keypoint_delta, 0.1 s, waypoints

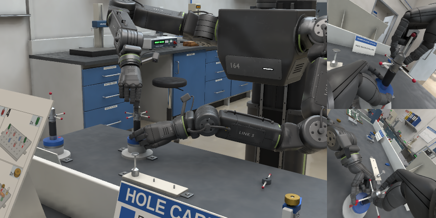R -76 277 1139, 0 100 -1, 11 -1 -99, 8, tips 13 25 104, 13 53 106, 5 38 58, -9 34 52, -18 34 47. L -68 356 1137, -64 41 65, 72 2 69, 23, tips 13 -14 105, 13 -64 105, 5 -37 62, -8 -34 56, -18 -33 50. Base. Camera 416, 0 24 97, 100 -1 0

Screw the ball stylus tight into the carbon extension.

R498500498501500506503500497t492500500i508500500m500500500r500500500l501500499 L498510499506502504500505497t498500500i492490499m500500501r500501500l500500500 B500500500
